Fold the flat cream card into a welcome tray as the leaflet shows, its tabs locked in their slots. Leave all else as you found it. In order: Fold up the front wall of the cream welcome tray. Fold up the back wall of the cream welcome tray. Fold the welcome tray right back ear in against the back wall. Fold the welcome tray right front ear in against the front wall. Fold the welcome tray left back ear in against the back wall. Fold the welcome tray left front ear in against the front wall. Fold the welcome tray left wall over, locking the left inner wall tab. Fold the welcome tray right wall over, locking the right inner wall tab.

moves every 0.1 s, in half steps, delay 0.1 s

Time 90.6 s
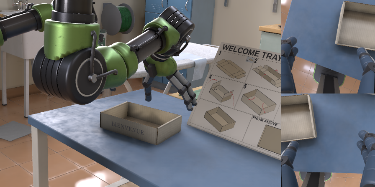C518 R520588520530592525580490441126t500427646i512569647m488569647e466548428 L462588560512593535586508449126t500571646i512429647m488428647e374548496

R498496493500500500500 Li500498500
Ri500501500
hold
R500500500
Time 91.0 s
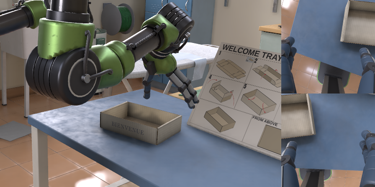C518 R520586518530592525580490441126t500425646i512574646m488574647e465548427 L458586560512592537585510448126t500575645i512426646m488426647e372547494

hold
hold
R501498498
hold
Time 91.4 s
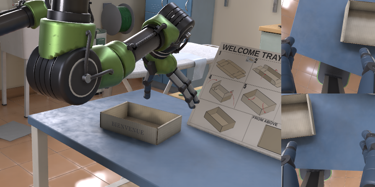C518 R520587518530592525580490441126t500425646i512574646m488574647e465548427 L458587560512592537585510448126t500575645i512426647m488426647e372547494

R502500501
R500500500
hold
hold
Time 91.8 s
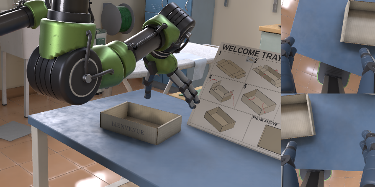C518 R520587518530592525580490441126t500425646i512574646m488574647e465548427 L458587560512592537585510448126t500575645i512426647m488426647e372547494

hold
hold
hold
hold
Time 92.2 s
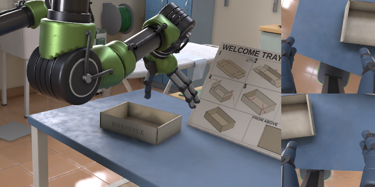C518 R520587518530592525580490441126t500425646i512574646m488574647e465548427 L458587560512592537585510448126t500575645i512426647m488426647e372547494

hold
hold
hold
hold
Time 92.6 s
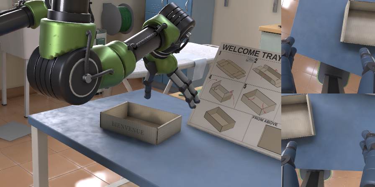C518 R520587518530592525580490441126t500425646i512574646m488574647e465548427 L458587560512592537585510448126t500575645i512426647m488426647e372547494

done
